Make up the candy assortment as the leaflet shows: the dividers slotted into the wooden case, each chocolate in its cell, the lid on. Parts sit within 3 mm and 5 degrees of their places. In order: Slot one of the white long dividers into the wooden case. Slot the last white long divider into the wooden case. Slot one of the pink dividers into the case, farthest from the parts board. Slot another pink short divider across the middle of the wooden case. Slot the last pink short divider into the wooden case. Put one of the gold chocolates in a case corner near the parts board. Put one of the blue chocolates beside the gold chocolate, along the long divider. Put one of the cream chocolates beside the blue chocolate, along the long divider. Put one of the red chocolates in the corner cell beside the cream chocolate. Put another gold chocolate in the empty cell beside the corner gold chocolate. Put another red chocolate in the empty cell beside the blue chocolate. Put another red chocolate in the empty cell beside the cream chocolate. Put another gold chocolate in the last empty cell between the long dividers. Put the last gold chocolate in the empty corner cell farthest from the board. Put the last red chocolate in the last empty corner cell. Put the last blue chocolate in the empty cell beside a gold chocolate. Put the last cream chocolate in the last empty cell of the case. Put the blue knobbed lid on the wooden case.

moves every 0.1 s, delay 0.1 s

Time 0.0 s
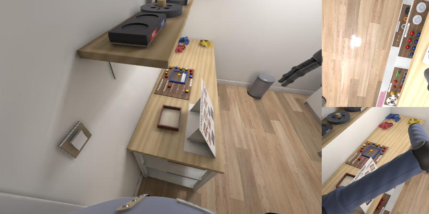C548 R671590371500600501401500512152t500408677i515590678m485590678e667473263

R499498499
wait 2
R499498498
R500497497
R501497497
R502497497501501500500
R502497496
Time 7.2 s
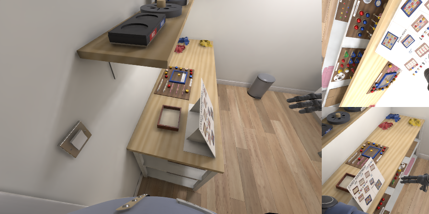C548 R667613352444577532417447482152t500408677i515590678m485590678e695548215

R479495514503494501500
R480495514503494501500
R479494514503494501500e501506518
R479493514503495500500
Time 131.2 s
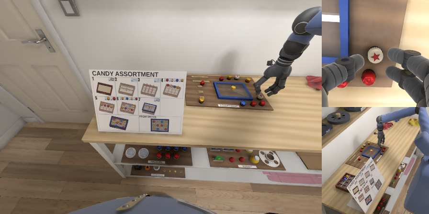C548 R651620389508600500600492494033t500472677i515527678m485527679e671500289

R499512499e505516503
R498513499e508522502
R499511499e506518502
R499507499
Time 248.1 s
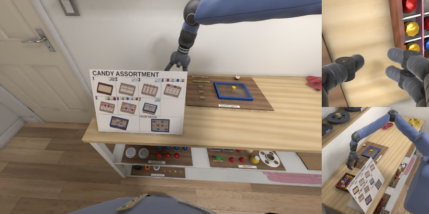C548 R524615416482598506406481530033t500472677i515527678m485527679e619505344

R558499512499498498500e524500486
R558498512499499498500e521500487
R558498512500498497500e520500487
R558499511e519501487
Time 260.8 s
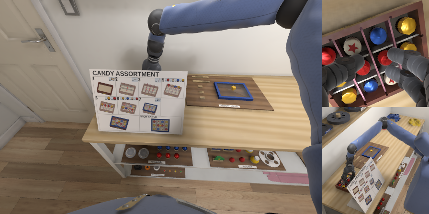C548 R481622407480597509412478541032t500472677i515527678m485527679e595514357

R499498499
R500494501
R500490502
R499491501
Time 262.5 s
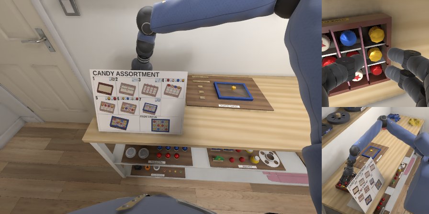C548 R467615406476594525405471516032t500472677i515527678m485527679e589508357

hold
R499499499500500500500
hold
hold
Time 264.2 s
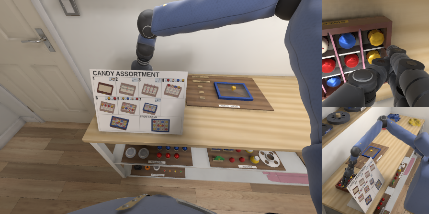C548 R468617404475593526405470513000t500520677i515527692m485527692e590509357

R503511496t500523482i500486498m500491499e505507501
R499507499i500488498
R498503499t500523482i500489499m500492499
R501500498t500523481m500493499
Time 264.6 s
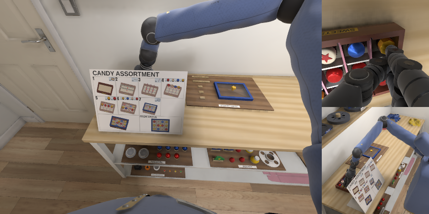C548 R470621403474593526405470513000t500518677i515525691m485526692e593511357

R503499498i500490499
R503499499t500523481i500491499
R502500499t500529475m500494499
R501500499t500524480
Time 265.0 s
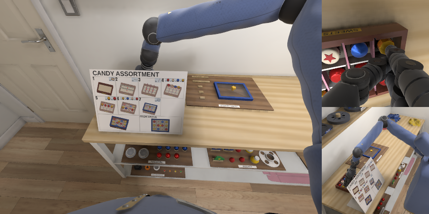C548 R471621402474593526405470513000t500518676i515525691m485525691e594511357

R500499499t500524479i500491499m500495499
R499497499i500491499
R498494500t500524479i500492499
R491489505t500526476
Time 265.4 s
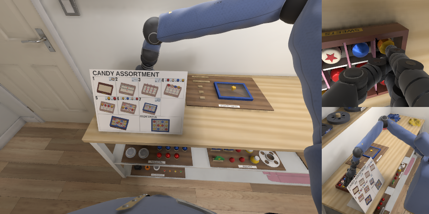C548 R471621402474593526405470513000t500518675i515525691m485525691e595511356

R484486509
R487490506t500523478
R495496502t500522480
R500499500500500500500t500523479
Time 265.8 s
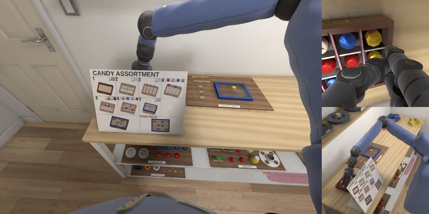C548 R467617405475593526405471513000t500517675i515524691m485524691e591509357

Rt500524480m500497500
R499498499t500524479
R499495499499500499500t500524480
R501491500497500497500t500524479
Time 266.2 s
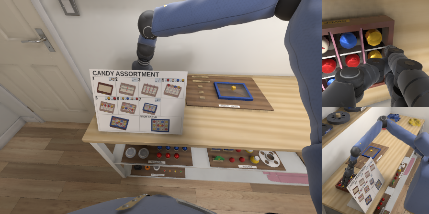C548 R467617405475593526405471513000t500517674i515524691m485524691e590509357

R505491501493501493500t500523480
R509493502490501489500t500524479e472485501
R510495502488501488500t500523480e466486502
R509495502488502488500t500524480e465489502
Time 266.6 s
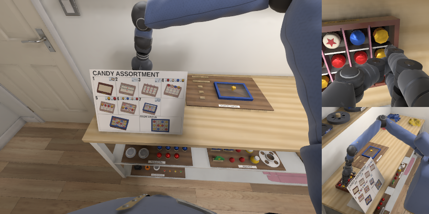C548 R471614406486598515403483516000t500517674i515524691m485524691e584504357

R508496501490501490500t500523480e467489500
R506497501493501492500e472487498
R503496500496501495500e479488497
R501497499t500524480e485489497
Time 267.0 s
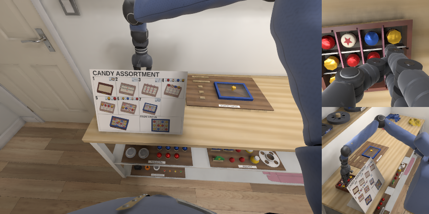C548 R475613406498600502402498519000t500517674i515524691m485524691e571499357

R500499499499500499500t500523480
Rt500524480
R499500499t500523480
Rt500524480
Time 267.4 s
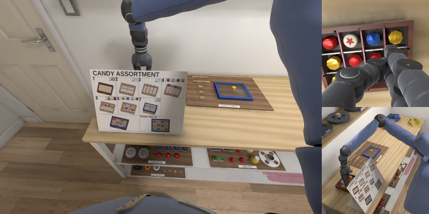C548 R475613406499600500402499520000t500517674i515524691m485524691e568495356

Rt500521482i500498500
Rt500506492i500509500m500510500
Rt500477505i500537498m500533499
Rt500435511i500556492m500555493
Rt500397504i500556489m500555489
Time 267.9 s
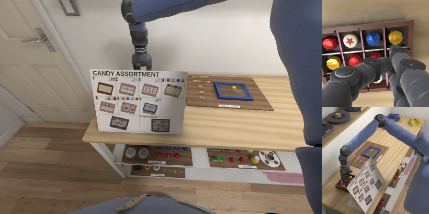C548 R475613406499600500402499520012t500506675i515541692m485541692e568495356

Rt500414495i500541488m500540488
Rm500521492
Rt500481494i500515494m500514494
Rt500495498i500506497m500506497
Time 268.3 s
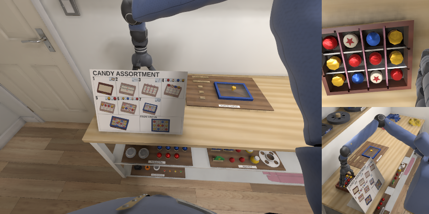C548 R475613406499600500402499520152t500410676i515583683m485584683e568495356

Ri500506497m500506497
Rm500505497
Rt500500501i500505497m500506497
R501499499t500506501i500503496m500503496
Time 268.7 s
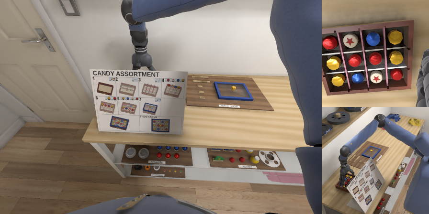C548 R475613406499600500402499520152t500407675i515584683m485584683e568495356

R508499499t500515501i500496496m500495496
R517499500500501500500i500495496m500494496
R529499500t500511500i500497496
R538499500500502500500t500508500i500494498m500494498
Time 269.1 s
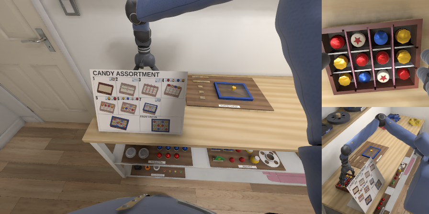C548 R481613406499600501402499520135t500421677i515579680m485578680e572495355

R548499499500502500500t500506500i500491499m500491499e540498492
R555499499500502500500t500506500i500489500m500490500e545497489
R558498499500502500500t500506500i500489500m500489500e548501488
R558499499500503500500t500506500i500489500m500489500e547502486
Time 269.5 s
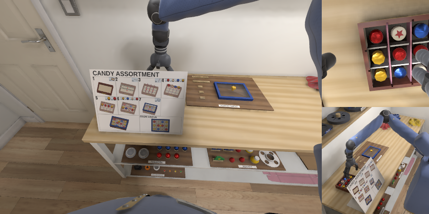C548 R502613406499600501403499523116t500430677i515568678m485569678e590494351

R558500499t500506500i500489500m500489500e545501484
R557499500500502500500t500507500i500489500m500489500e543501483
R558498500500503500500t500507500i500488500m500489500e542502482
R557499499500503499500t500508500i500488500m500489500e540503481
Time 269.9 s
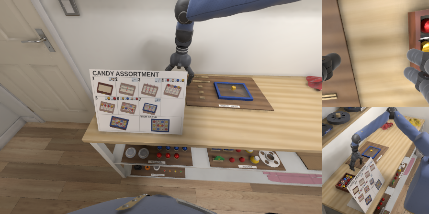C548 R528613406498600501404498527095t500437677i515555678m485555678e611494343

R558499499500502499500t500508500i500488500m500488500e539504480
R557499499500502500500t500509500i500488500m500488500e537504479
R557498500500503500500t500509500i500488500m500488500e536504478
R558499499t500511500i500488500m500488500e534505478
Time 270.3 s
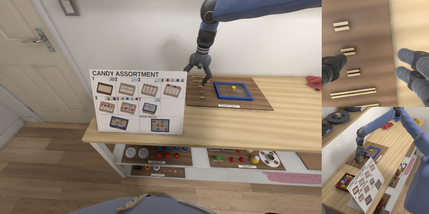C548 R554613406497600501405497530070t500448677i515540678m485541678e629494334

R558499499500502499500t500512500i500489500m500488500e532506478
R558499499500503499500t500512500i500494500m500494500e530506478
R557498500500503500500t500512500i500496500m500495500e528506478
R557498500500502500500i500499500m500499500e527507478
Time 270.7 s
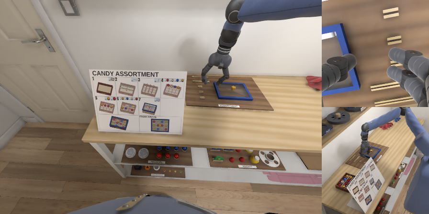C548 R580613406497600501406497534045t500462677i515529678m485529678e644496323

R557499499500502499500t500502499i500496499m500495499e525507478
R556500499500503499500t500503500i500499500m500499500e522506480
R548500499t500503499i500498499m500498499e518506483
R539501499500502499500t500506499i500497499m500497499e514506487
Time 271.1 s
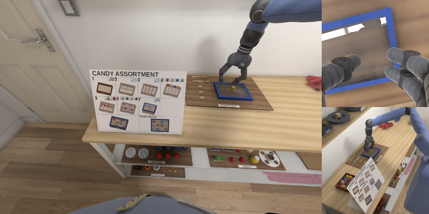C548 R605614406497600501407497537036t500468676i515526678m485526678e655499312

R527504499t500501500i500500501m500501500e509507493
R517508499t500502500i500498500m500499500e506508497
R508508500t500500501i500502501m500502501e504508500
R502505500e502505501
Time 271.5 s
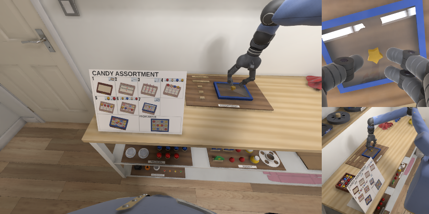C548 R616617406497600501408497538032t500471676i515525678m485525678e659501308

Ri500502500
hold
hold
hold
hold
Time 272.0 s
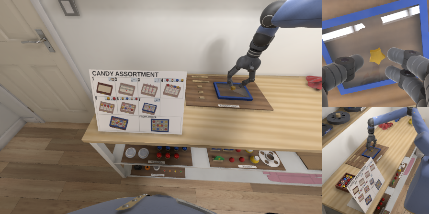C548 R616618406498600501408497538033t500471677i515527678m485526678e660502308

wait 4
R498502499500501501500
R498507499
R499510500
R499510500
R499508499
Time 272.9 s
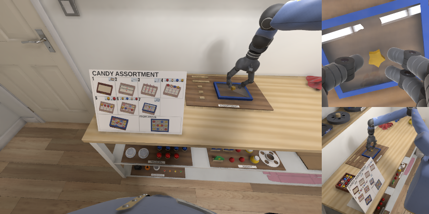C548 R616621406497600501408496539033t500471677i515527678m485526678e660503309

R499505498
R499502498
R499500499
hold
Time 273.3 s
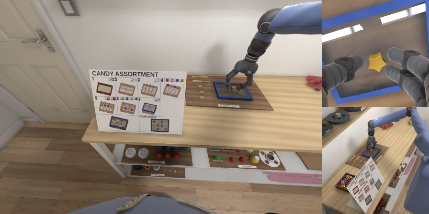C548 R616624406497600501408496539033t500471677i515527678m485526678e661505309

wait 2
Rt500505500i500495500m500494500
hold
Rt500505500i500495500m500494500
Rt500505500i500495500m500494500
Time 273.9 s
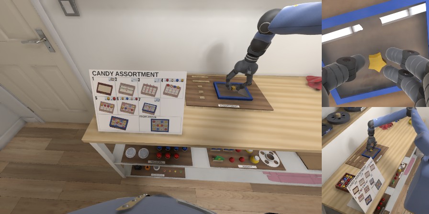C548 R616624406497600501408496539026t500475677i515524678m485523678e661505309

Rt500505500i500495500m500494500
Rt500505500i500495500m500494500
Rt500505500i500495500m500494500
Rt500501500i500495500m500499500
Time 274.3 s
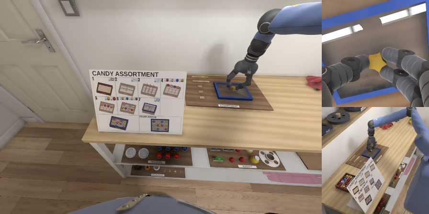C548 R616624406497600501408496539015t500480677i515518678m485516679e661505309

Ri500498500
Rt500508497i500496498m500493497
Rt500515494i500491496m500488495
Rt500519492i500487495m500484494
R499493499m500485494
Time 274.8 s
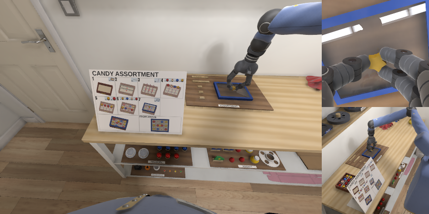C548 R616624406497600501408496539010t500482677i515515678m485515678e661505309

R499485499i500488495
R496475499e496488498
R491466500
R476468501
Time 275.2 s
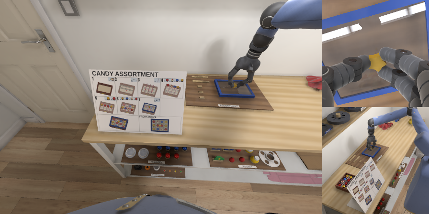C548 R615617406496600502408496539010t500483676i515515678m485514678e660502308

R456481501500499500500
R443493501e477494523
R438498502e473495527
R438498502e473497527
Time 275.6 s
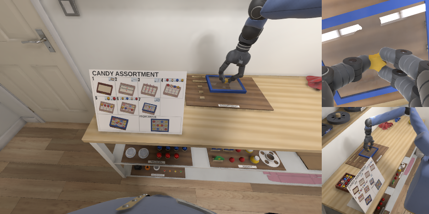C548 R596610407497600502408496538010t500483676i515515678m485514678e653497313

R439498501500499500500e473499526
R439498501e471500526
R439499501e469500526
R439499501e467500526
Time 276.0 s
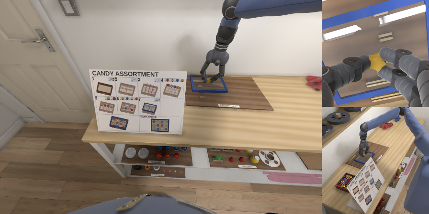C548 R570610408497600501407497538010t500483676i515515678m485514678e641495324

R438498501500499501500e466501526
R439498501e465502525
R439498501e462502525
R440498501500499500500e460503524
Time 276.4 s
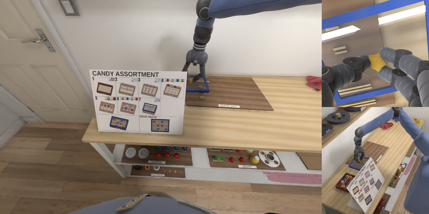C548 R543611409497600501407497537010t500483676i515515678m485514678e625494336

R439498501e458502522
R439499501e457504521
R439498501e458504519
R439498501501499501500e454505519
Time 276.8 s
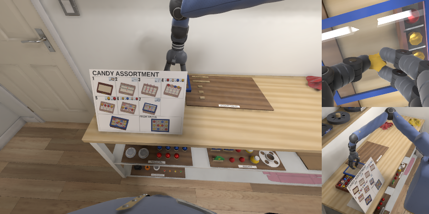C548 R517610410497600501407497536010t500483676i515515678m485514678e606494346

R439498501e453505517
R444499501e455505514
R452499501
R463501500
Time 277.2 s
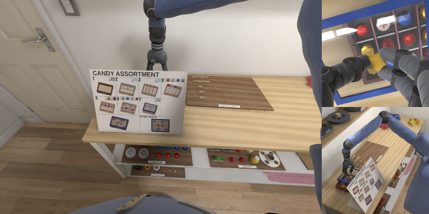C548 R492610411497600501406497535010t500483676i515515678m485514678e586495353

R475504500500499500500
R485505500
R492504499
R496502499
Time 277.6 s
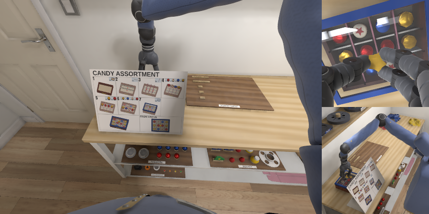C548 R482613411497600501406497534010t500483676i515515678m485514678e575497355

hold
hold
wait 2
R500499499
R500500499
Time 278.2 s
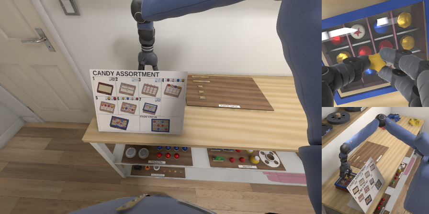C548 R482613411497600501406497534010t500483676i515515678m485514678e575498356

hold
hold
hold
R499500499501501501500
R499502500
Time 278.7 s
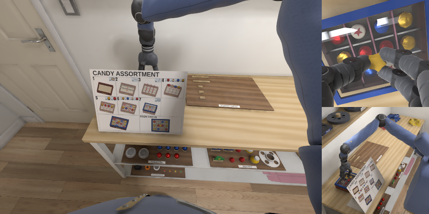C548 R482613411497600501406497534010t500483676i515515678m485514678e575498356

R499503499
R498503499
R498503499
R499504499
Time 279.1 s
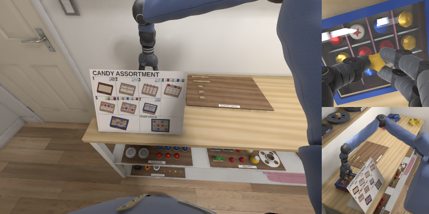C548 R482615411496600502406496535010t500483676i515515678m485514678e576499356

R499505499
R499506499
R499505499
R499504499e499503501
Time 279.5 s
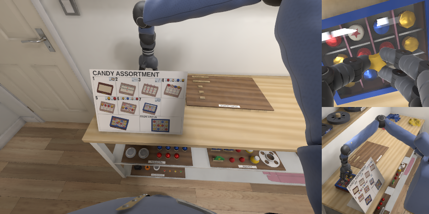C548 R482618411496600502406496535010t500483676i515515678m485514678e576501357

R499502499e499502501
R499500499500501500500e499502501
hold
hold
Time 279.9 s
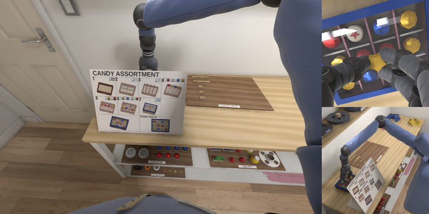C548 R482619411496600502407495536010t500483676i515515678m485514678e576501357

hold
Rt500509497i500494498m500493498
Rt500499500i500499500m500499500
R499500499t500498500i500501500m500501500
Rt500498500i500503500m500503500
Rt500497500i500504500m500504500
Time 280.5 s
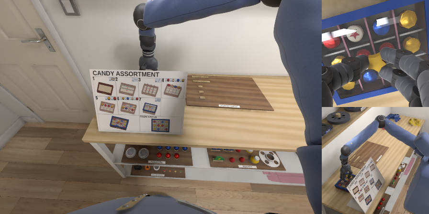C548 R482619411496600502407495536013t500480677i515516678m485516679e576501357

Rt500493500i500508500m500510500
Rt500489500i500512500m500513500
hold
hold
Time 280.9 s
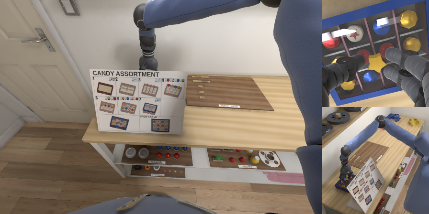C548 R482620411496600502407495536032t500471677i515526678m485527679e576501357

Rm500502499
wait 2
R499498499
R499497499
R499493499
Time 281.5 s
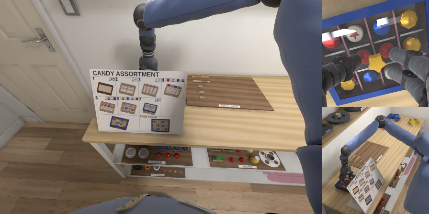C548 R482619411496600502407495536039t500468677i515530678m485530678e576501357

R499486499
R504482499
R512480498
R525483495
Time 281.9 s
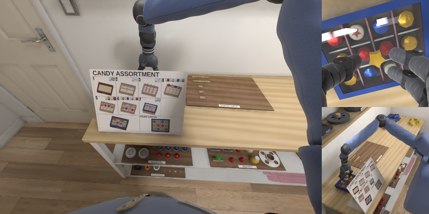C548 R483615411496600502407495536039t500468677i515530678m485530678e577499356

R540489493e536492489
R549492491e543493487
R550493490e544495486
R550494491e542497485
